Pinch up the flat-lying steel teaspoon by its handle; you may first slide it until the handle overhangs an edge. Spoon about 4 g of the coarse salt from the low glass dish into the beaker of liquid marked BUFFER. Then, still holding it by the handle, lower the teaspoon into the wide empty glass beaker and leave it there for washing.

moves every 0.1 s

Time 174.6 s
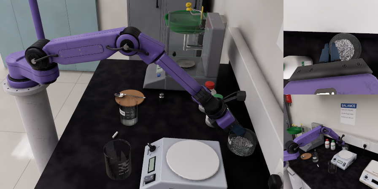C534 R582654424569572511516500401009e490573427

R474488519500486500500
R469488517500483500500
R465488516500481500500e476485489
R462491515500481500500e478484490
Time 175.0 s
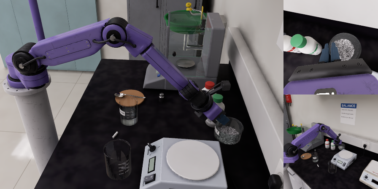C534 R569649432564572527540500408009e480566423

R459495515500482500500e483481493
R457498516500483500500e488479496
R457500516500484501500e492480498
R460504520500486501500e496483502
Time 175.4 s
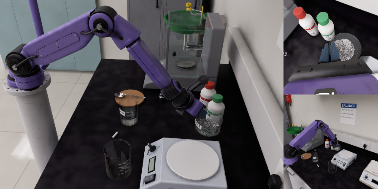C534 R550648439555572543562500421009e474557421

R463507524500488500500e498488506
R465510528500490500500e497493509
R468511529500492500500e500495512
R470513528500494500500
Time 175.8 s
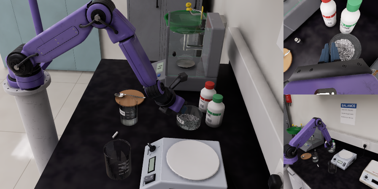C534 R536651449548572550572500431009e473553425

R473513525500494500500
R479514519e506504510
R486515513500498500500
R492513508
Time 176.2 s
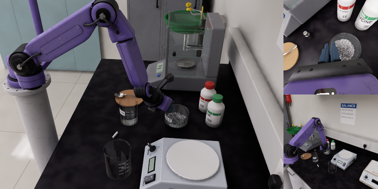C534 R525658459545572553577500436009e475554430

R496510503
R499507501
R500504501
R500502500
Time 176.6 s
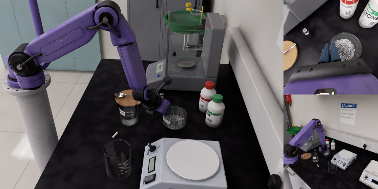C534 R524661460545572553577499436009e476557430

hold
hold
R500502500501500501528
hold
hold
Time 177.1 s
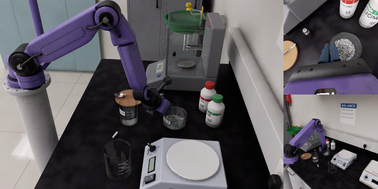C534 R524661460544572553577500436017e476557430

hold
hold
hold
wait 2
R500495500
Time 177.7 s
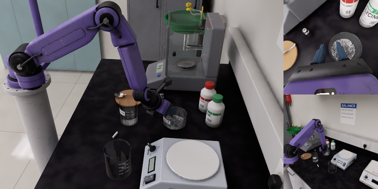C534 R524662460544572554577500436037e476557430

R500490500
R500482500
R499476501500498500500
R497475505499493500500
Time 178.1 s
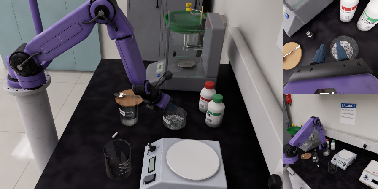C534 R524654460544572554578500437037e473551430

R494477509499488500500
R489483514499479501500
R485490518499472501500
R483494520498469501500
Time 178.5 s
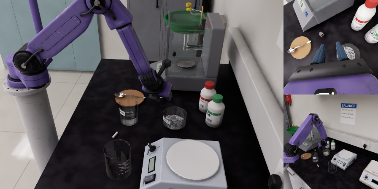C534 R519646466525573563593500463037e472546431

R481497519497467501491
R480499518497466500500
R481501518498465500500
R482501518498465500500
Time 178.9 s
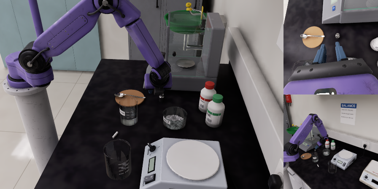C534 R511645475491576564599500514028e476548437

R481502517498466500500
R482504516498466499500
R483505516498466498500
R483506516498466498500
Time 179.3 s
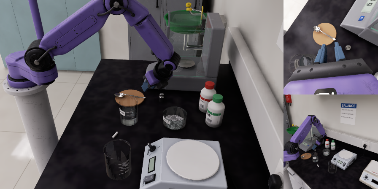C534 R503647482462578549578500562028e481551448

R483506515498467499500e504511528
R484508515499467499500
R486509514499467498500
R487509513499469498500
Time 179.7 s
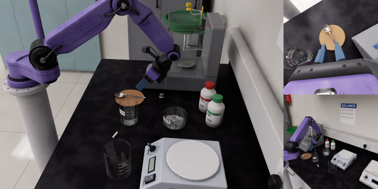C534 R496650488445580522537500593028e483556461

R489509512499473498500
R492507509500480498500
R495505505500488499500
R498503502500495500500
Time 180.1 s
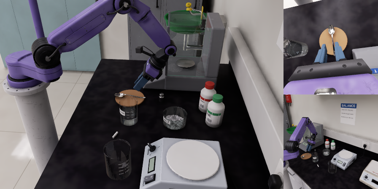C534 R492654492443582503506500600028e482558471

hold
R500500500500500500500
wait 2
R500504501500501500500
R499510502500502500500
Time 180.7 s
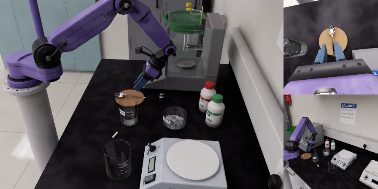C534 R492655493443582503505500600028e483559471

R498516503500504500500
R498520503500504500500
R498518502500503500500
R499514502500502500500
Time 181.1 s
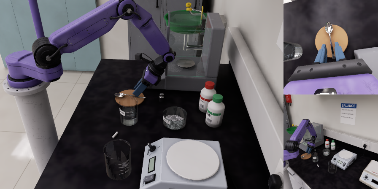C534 R491662494443582506510500600028e485564472

R500512501
R500510500
R500507500
R500505500
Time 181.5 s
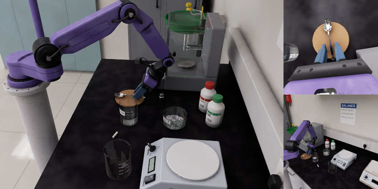C534 R491666494443582506511500599028e486567473

R500504500
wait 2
R500502500
R500500500500500499472
hold
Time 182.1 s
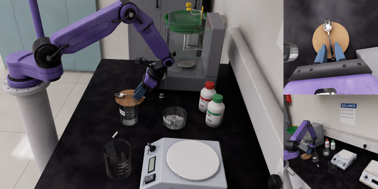C534 R491666494442582506511500599028e486567473

hold
hold
hold
hold
R500499500
